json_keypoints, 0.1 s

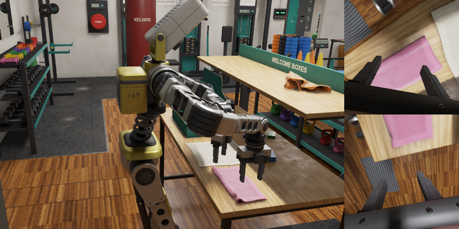R 316 -383 151, 0 0 -100, 100 0 0, 59. L 296 -133 116, 0 0 -100, 71 71 0, 79. Base. Camera -219 -1322 750, 23 92 -33, 97 -24 2
{"right": {"points": [316.5, -383.4, 271.1, 276.6, -383.5, 151.1, 356.0, -383.5, 151.0]}, "left": {"points": [296.4, -133.0, 236.0, 331.2, -97.7, 116.1, 261.5, -167.5, 115.8]}, "base": [0.0, 0.0, 0.000]}

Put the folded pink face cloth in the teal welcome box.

{"right": {"points": [316.4, -383.4, 247.9, 276.5, -383.5, 128.0, 356.0, -383.5, 127.9]}, "left": {"points": [296.4, -133.0, 212.1, 331.2, -97.6, 92.3, 261.5, -167.4, 92.0]}, "base": [-0.1, 0.0, 0.000]}
